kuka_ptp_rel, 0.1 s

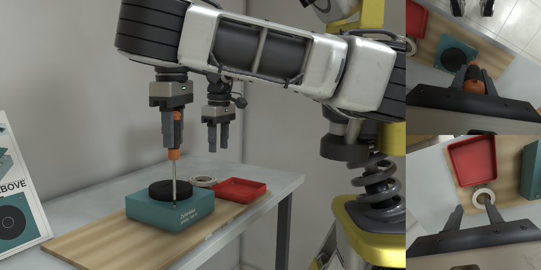R joints 105 80 -107 134 -90 87 -100, 308 -295 134, 0 0 -100, 46 89 0, 51. L joints 103 17 -90 102 103 -92 72, 375 7 214, 0 0 -100, 23 97 0, 33. Torso joints 413. Base. Camera 220 721 368, 13 -97 -19, -99 -13 0

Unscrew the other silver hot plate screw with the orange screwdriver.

L: PTP_REL {A1 0.48, A2 0.11, A3 -0.50, A4 0.11, A5 0.41, A6 0.47, A7 12.28}
L: GRIP(23.0)
